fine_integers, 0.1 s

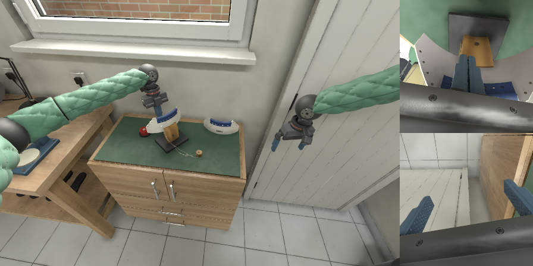R 589 -420 166, 0 0 -100, 0 100 0, 110. L 830 132 176, -17 -10 -98, 50 -87 0, 1. Base. Camera 146 -9 725, 71 -6 -70, -9 -100 0
58866,-41972,16553,-13,-31398,-66,11000,83036,13178,17641,29716,7935,-2954,54,0,0,0

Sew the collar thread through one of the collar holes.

58863,-41972,16557,-13,-31398,-53,11000,82437,12700,18267,30233,7590,-1262,0,1,1,0
